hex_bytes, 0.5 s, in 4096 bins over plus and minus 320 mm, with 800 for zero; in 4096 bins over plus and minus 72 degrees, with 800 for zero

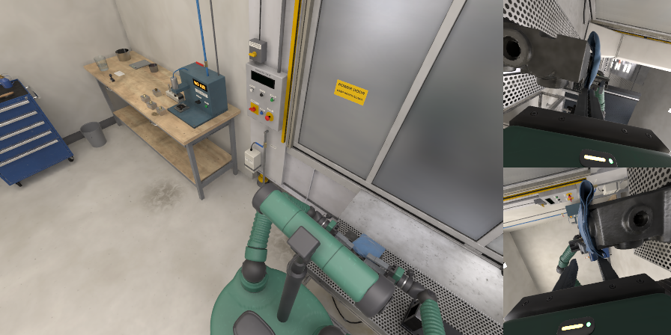R 555 1190 525, -72 7 69, 5 100 -5, 44. L 491 1198 597, 72 12 -69, 9 -99 -9, 2. Base. Camera 1442, -1 72 69, 100 1 0

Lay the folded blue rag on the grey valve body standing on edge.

8347F98068237F0A169A6800800800800800800FFF800800800
